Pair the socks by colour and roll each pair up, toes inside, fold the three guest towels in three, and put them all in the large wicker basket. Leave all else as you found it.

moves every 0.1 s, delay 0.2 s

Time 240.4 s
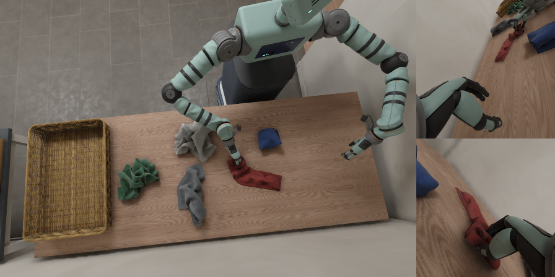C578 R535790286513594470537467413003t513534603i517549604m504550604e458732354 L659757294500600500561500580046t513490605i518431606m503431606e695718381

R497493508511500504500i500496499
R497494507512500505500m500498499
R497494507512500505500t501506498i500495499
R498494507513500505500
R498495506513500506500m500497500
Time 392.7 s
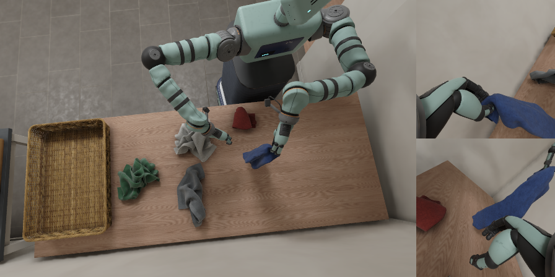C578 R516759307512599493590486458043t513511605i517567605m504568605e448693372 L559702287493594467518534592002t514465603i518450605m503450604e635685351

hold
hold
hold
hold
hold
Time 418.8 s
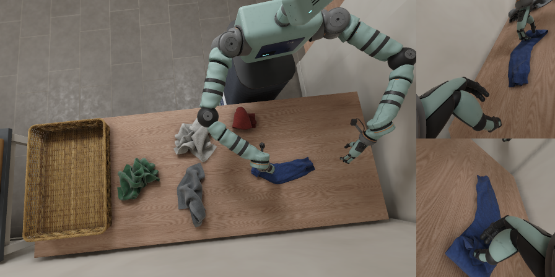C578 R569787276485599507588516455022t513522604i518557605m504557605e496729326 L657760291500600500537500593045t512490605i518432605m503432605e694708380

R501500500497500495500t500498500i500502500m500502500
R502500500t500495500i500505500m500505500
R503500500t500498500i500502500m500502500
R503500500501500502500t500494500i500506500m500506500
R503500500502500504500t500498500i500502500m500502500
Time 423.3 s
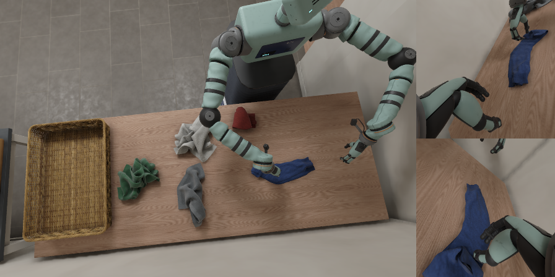C578 R574781273491600504588510454025t513520604i517558605m504559605e499726325 L657760291500600500538500593045t512490605i518432605m503432605e694708380

R478497512499500497500m500503500
R477498513499500497500t500496500i500504500m500504500
R479499512499500497500
R483499509498500496500t500496500i500504500m500503500
R486501507498500495500m500503500
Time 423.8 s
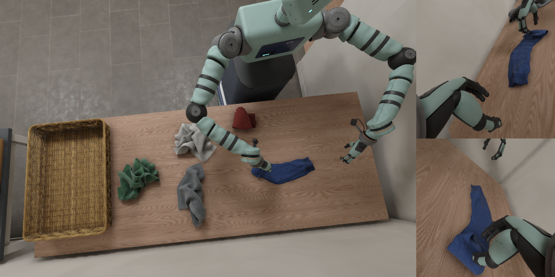C578 R563780278497600501589503454035t513516604i517563605m504563605e484726330 L657760291500600500537500593045t512490605i518432605m503432605e694708380

R489505506497500493500
R492509505496500492500t500498500i500501500m500502500
R494511504496500492500i500501500
R496510503497500494500t500498500i500502500m500502500
R498508501498500497500
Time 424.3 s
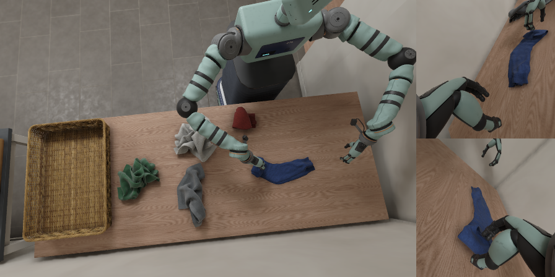C578 R558784281510599495588489454041t512512604i517566605m504567605e475730337 L657760291500600500537500593045t512490605i518432605m503432605e694708380

R501506500499500498500t500497500i500503500m500502500
R503505500m500502500
R504505500i500502500m500502500
R505503498t500497500i500503500m500503500
R506502497i500502500
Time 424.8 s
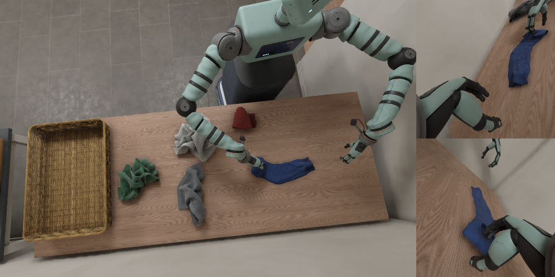C578 R558789280514599493588485455047t512509604i518569605m503569605e476734338 L657760291500600500537500593045t512490605i518432605m503432605e694708380

R506501498t500497500i500503500m500503500
R505500499499500499500
R503498500
hold
hold
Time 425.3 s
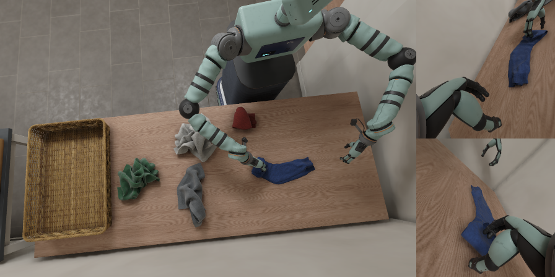C578 R561790279515599492588484455053t512506604i518572605m503572605e478736337 L657760291500600500537500593045t512490605i518432605m503432605e694708380

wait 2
R500499501t501501500i500499500m500499500
R501499501t501503500i500497500m500497500
R502499500t501505500m500499500
R502499500499500499500t500509500i500494500m500498500
R502499500499500498500t500503500i500497500m500497500
R502499500499500498500t500503500i500497500m500498500
R501499500499500498500i500498500
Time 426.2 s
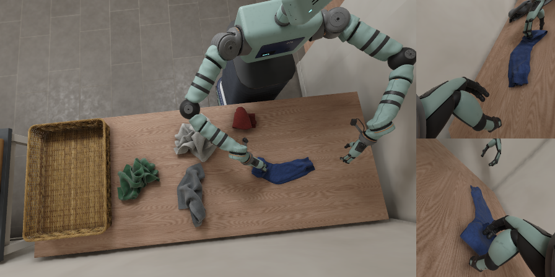C578 R562790278516598492587482455044t513512604i518568605m503570605e479736337 L657760291500600500537500593045t512490605i518432605m503432605e694708380

R501498500499500498500t500503500i500496500m500495500
R502498500498500497500
R502499501498500497500t500504500i500495500m500495500
R501499501498500497500t500500501i500499500m500498500
R501499500498500497500t500503500i500498500
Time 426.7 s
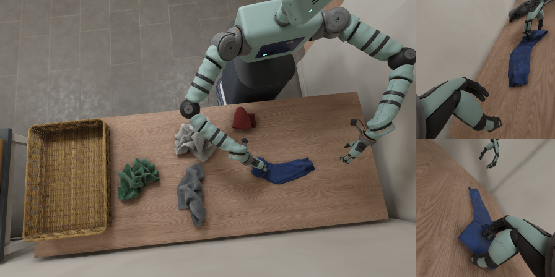C578 R563790278520597490586477455037t513515604i517564605m503565605e479738338 L657760291500600500537500593045t512490605i518432605m503432605e694708380

R501498500498500497500t500508499i500495500m500498500
R501499501498500497500t501511498i500493499m500496499
R501499501498500496500t501510498i500493499
R501498500498500495500t500508499i500494499m500496500
R501498500497500495500t500505499m500496500
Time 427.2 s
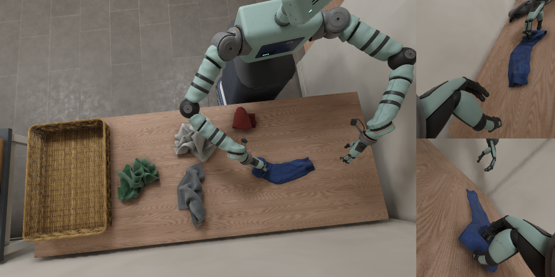C578 R564790277526596486585471456023t513523603i517557605m504561604e478741339 L657760291500600500537500593045t512490605i518432605m503432605e694708380

R501499501497499494500t500504499i500497499
R502499501497499494500t500504499i500497499m500496499
R501499501497500494500i500497500m500497500
R501499501496500494500
R501499501496500494500t500503500i500497500m500498500
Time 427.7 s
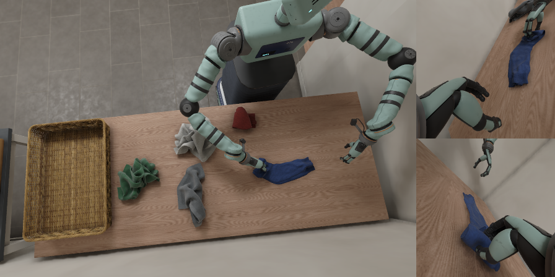C578 R565790277536591482582460459011t514530602i517552604m504556604e477746342 L657760291500600500537500593045t512490605i518432605m503432605e694708380

R500499501497501494500m500498500
R500499501498501496500t500503500i500497499m500498500
R500498501499500498500t500504499i500496499m500498500
R500498501m500498500
Rt500504499i500496499
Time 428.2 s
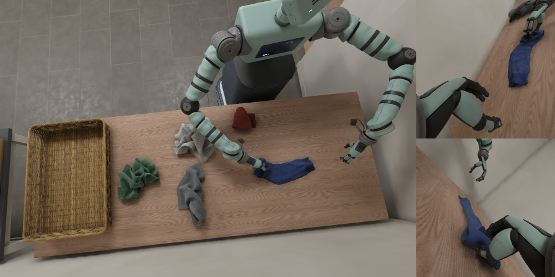C578 R565790276544587477577450461007t513532602i518550604m504553604e477752346 L657760291500600500537500593045t512490605i518432605m503432605e694708380

Rm500498500
Ri500496499
Rt500504499
Rt500505499i500495499m500498499
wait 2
Rt500506498i499495498
Rm500498499
R500498502501500503500i499494498
R500496502503500506500e499481487
R500495502505500509500m500498500e500473483
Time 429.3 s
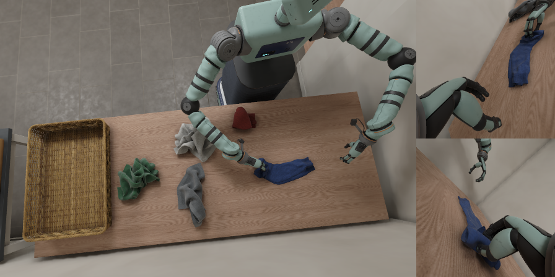C578 R565790277544587477577450460005t513533603i517549604m504551604e477750345 L657760291500600500537500593045t512490605i518432605m503432605e694708380

R500494503506500511500e502472483
R499493504506500512500
R498494504507500513500
R498494504507500513500m500498499
R497494504506500512500
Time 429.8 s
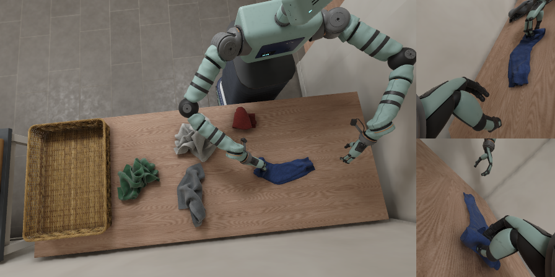C578 R565789278526595486585470457005t513532603i517549604m503550605e478736337 L657760291500600500537500593045t512490605i518432605m503432605e694708380

R496494505506500512500
R494494506507499513500
R493494506507499513500
R493494507507500513500
R494495507506499513500
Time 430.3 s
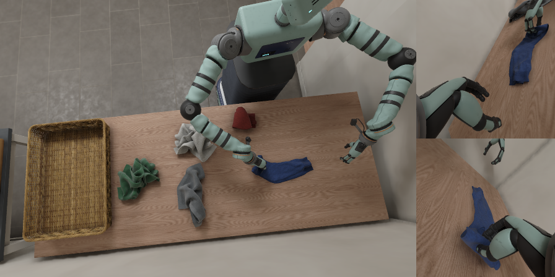C578 R561787280503600499589497455005t513532603i517549604m503550604e481728332 L657760291500600500537500593045t512490605i518432605m503432605e694708380

R495496506506499512500
R495496506507500512500
R496497506507499513500
R497498505506499513500
R498498504506500513500
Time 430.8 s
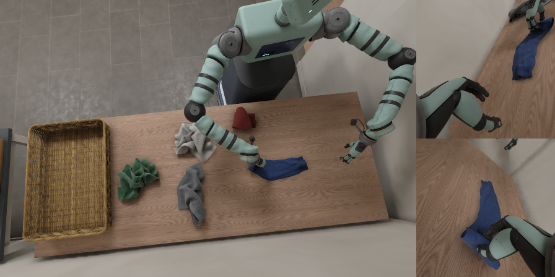C578 R557785284479597511587524457005t513532603i517549604m503550604e488721328 L657760291500600500537500593045t512490605i518432605m503432605e694708380

R499498504506500512500
R498499504506499512500
R498499504506499513500
R499499504506499513500
R500499503506499513500
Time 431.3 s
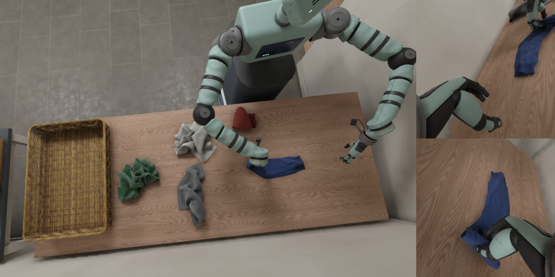C578 R556785286456587521579549463005t513532603i517548604m503550604e498718324 L657760291500600500537500593045t512490605i518432605m503432605e694708380

R500500502506500513500
R501500501506500513500
R502500501505499512500
R503501500505499512500
R503503499506499513500
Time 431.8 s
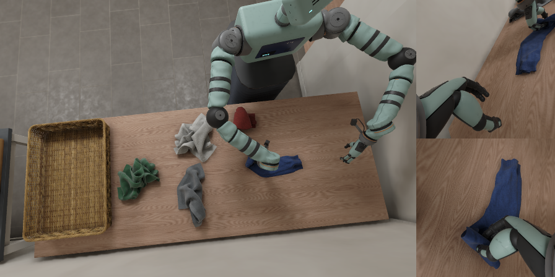C578 R555785287436570530564571470005t513532603i517548604m503550604e513717321 L657760291500600500537500593045t512490605i518432605m503432605e694708380

R505504499506499513500
R506503499505499512500
R505503499504499510500
R503502500503499507500
R500500502501499504500
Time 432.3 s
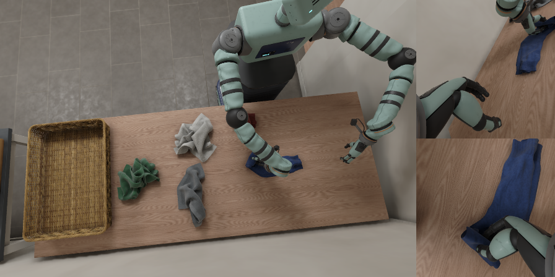C578 R558787286421550536546587480005t513532603i517548604m503550604e535723324 L657760291500600500537500593045t512490605i518432605m503432605e694708380

hold
hold
hold
R500498501
R501498501
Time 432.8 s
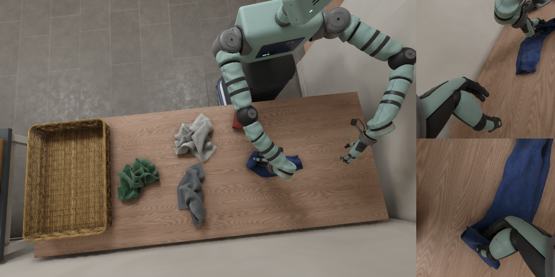C578 R558787285418545536541589482004t513531603i517548604m503549604e539724326 L657760291500600500537500593045t512490605i518432605m503432605e694708380

R503499501499501499500
R503499500499501498500
R502498500498500496500
R502498500497500493500m500499500
R501498500496500490500
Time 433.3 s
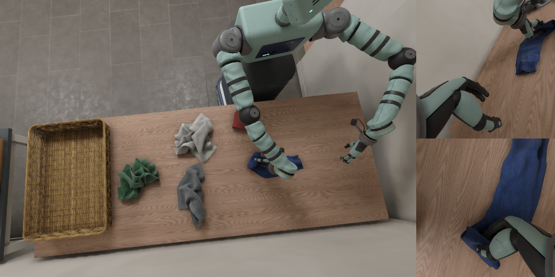C578 R561787284420547536543588480004t513531603i517548604m503549604e541725326 L657760291500600500537500593045t512490605i518432605m503432605e694708380

R500497501494500488500t501507498i500495499
R499496502493500486500t501504499i500497499m500499500
R500496502493500484500t500499500i500501500m500502500
R500497501494500484500t500495501i500504501m500503501e468494498
R500497500494500485500t500494501i500505501m500504501
